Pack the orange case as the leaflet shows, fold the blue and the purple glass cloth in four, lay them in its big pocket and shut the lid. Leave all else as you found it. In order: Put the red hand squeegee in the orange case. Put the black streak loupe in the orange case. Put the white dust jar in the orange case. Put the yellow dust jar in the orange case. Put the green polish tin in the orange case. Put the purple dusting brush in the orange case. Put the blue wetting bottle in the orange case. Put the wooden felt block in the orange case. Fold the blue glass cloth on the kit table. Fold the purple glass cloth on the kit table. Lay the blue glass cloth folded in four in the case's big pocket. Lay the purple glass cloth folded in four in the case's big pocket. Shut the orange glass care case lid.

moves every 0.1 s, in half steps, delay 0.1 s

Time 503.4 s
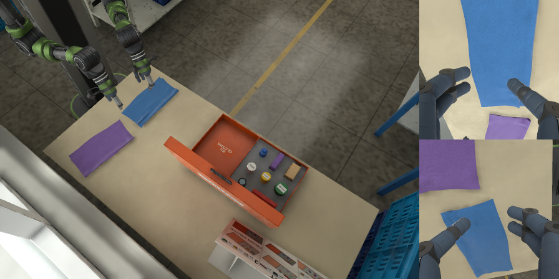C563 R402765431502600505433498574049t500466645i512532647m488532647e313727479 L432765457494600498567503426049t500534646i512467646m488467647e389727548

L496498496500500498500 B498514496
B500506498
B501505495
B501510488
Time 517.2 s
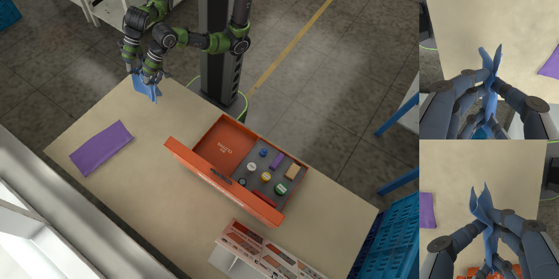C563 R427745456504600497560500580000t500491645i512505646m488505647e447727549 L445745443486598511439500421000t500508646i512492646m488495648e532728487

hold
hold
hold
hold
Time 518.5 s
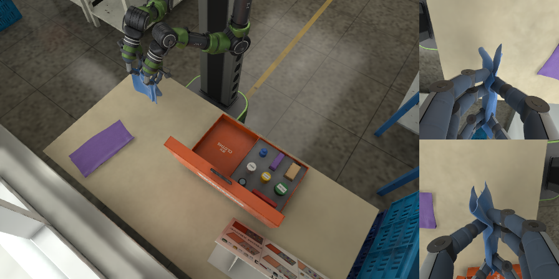C563 R427745456504600497560500580000t500491645i512505646m488505647e447727549 L445745443486598511439500421000t500508646i512492646m488495648e532728487

B496521500
B494530500
B492538500
B490547500
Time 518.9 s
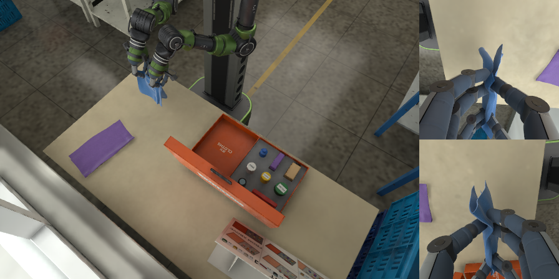C563 R436745452504600497560500580000t500491645i512505646m488505647e454727545 L453745439486599511439500421000t500508646i512492646m488495648e539728484

B489554500
B488559500
B487562500
B486566500
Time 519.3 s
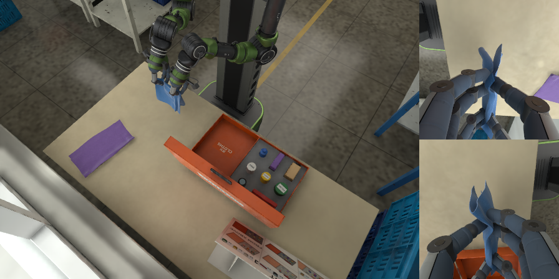C563 R458745442504600497560500580000t500491645i512505646m488505647e474727536 L475745429486598511439500421000t500508646i512492646m488495648e560728474

B486568500
B486569500
B486569500
B487567500
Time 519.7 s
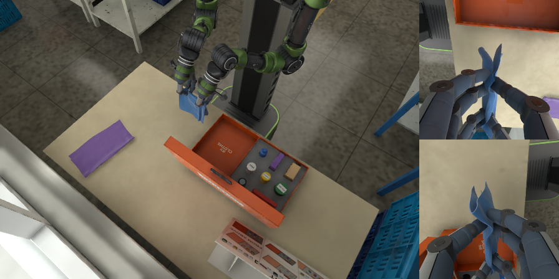C563 R485745429504600497560500580000t500491645i512505646m488505647e500727523 L502745416486598511439500421000t500508646i512492646m488495648e586728461

B487563500
B488558500
B489553499
B491546499
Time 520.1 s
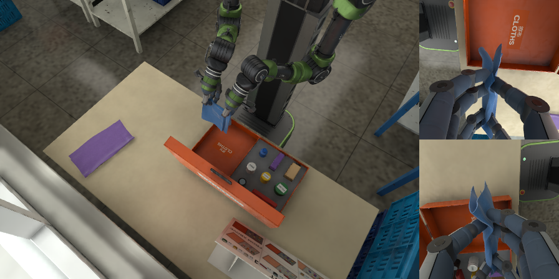C563 R509745417504600497560500580000t500491645i512505646m488505647e525727511 L526745404486598511439500421000t500508646i512492646m488495648e611728449

B492539500
B494530501
B495521500
B497512500
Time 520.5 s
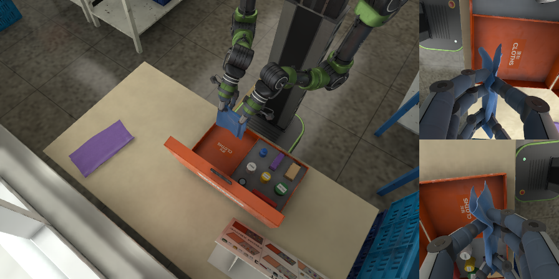C563 R523745410504600497560500580000t500491645i512505646m488505647e541727503 L541745397486598511439500421000t500508646i512492646m488495648e626728441

hold
hold
hold
hold
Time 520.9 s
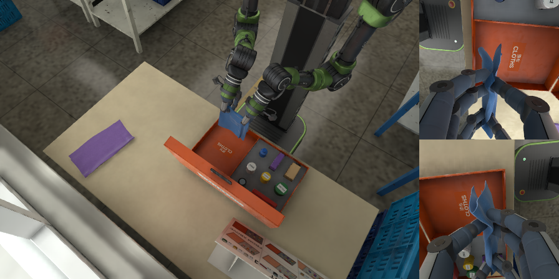C563 R524745410504600497560500580000t500491645i512505646m488505647e544727502 L542745397486598511439500421000t500508646i512492646m488495648e629728440

hold
hold
R502498502 L502498502
hold
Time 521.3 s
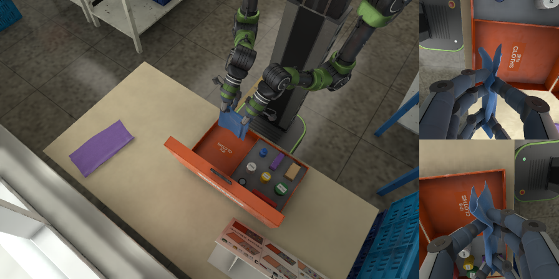C563 R525745410504600497560500580000t500491645i512505646m488505647e544727502 L542745397486598511439500421000t500508646i512492646m488495648e629728440

R500500502
hold
L502500500t500478488
hold
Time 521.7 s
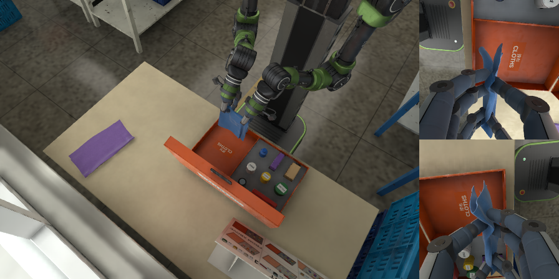C563 R525745410504600497560500580000t500491645i512505646m488505647e544727502 L541745397486598511439500420000t500508646i512492646m488495648e629728440

hold
hold
hold
hold
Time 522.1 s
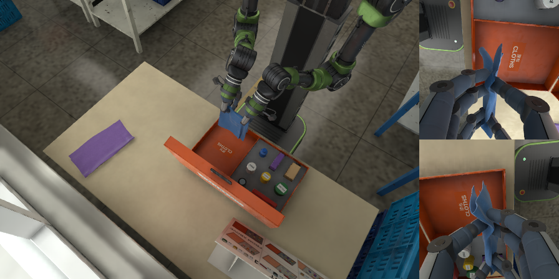C563 R525745410504600497561500580000t500491645i512505646m488505647e544727502 L542745397486598511439500420000t500508646i512492646m488495648e629728440

R500498502
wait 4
R500504500504500496500 L504504500504500498500
R502510498508500494500 L504510498508500494500
R502518496512500490500 L504516494512500490500
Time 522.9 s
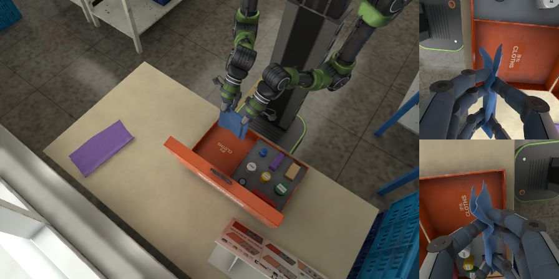C563 R525745410504600498560499580000t500491645i512505646m488505647e544727502 L542745397486598511439501420000t500508646i512492646m488495648e629728440

R502522494514500488500 L504520492516500488500
R502524494516500488500 L504522492516500486500
R502524496518500486500 L504524492518500486500
R502524496518500486500 L504524492518500486500
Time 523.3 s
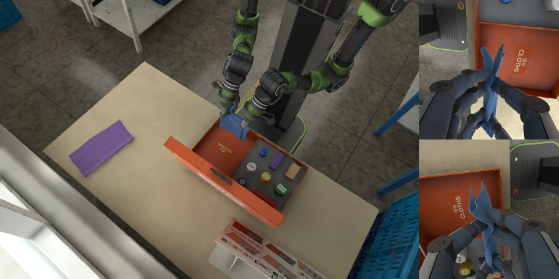C563 R525749409510599505560490579000t500491645i512505646m488505647e543727498 L542748396492598519440510421000t500508646i512492646m488495648e626727438

R502524496518500486500 L504522492518500488500
R502524494518500488500 L504524492516500486500
R502524494518500488500 L504522492516500486500
R500522494516500488500 L506524494516500486500
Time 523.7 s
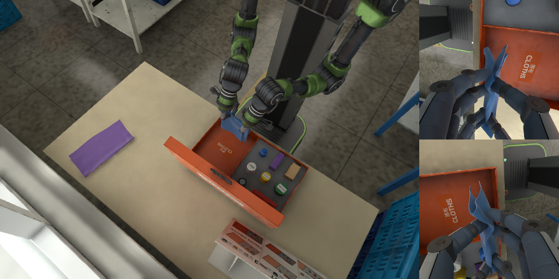C563 R526752408518597515559478578000t500491645i512505646m488505647e542726492 L543752395499596528441522423000t500508645i512492646m488495648e622727435

R500522496516500488500 L506522494516498488500
R500520496514500488500 L506520494514498490500
R502516498512500490500 L504514494512500490500
R502510500 L504508496
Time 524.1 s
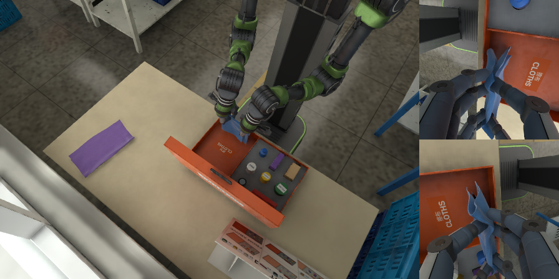C563 R526756407524594523557467575000t500491645i512505646m488505647e540725487 L543756394505593537443533425000t500508645i512492646m488495648e618726433

L504504498504500496500
hold
hold
hold
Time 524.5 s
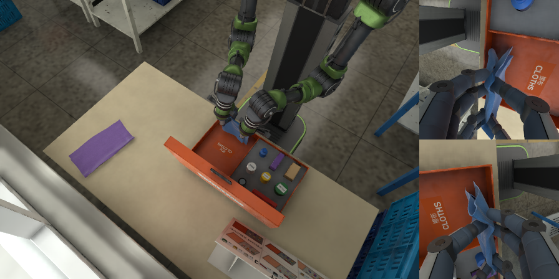C563 R526757407526593526556463574000t500491645i512505646m488505647e540725486 L544757394508591540444537426000t500508645i512492646m488495648e617726431

R494510496 L496508494
R488518488 L490518486
R482524482 L486522478
R480524478 L482522474
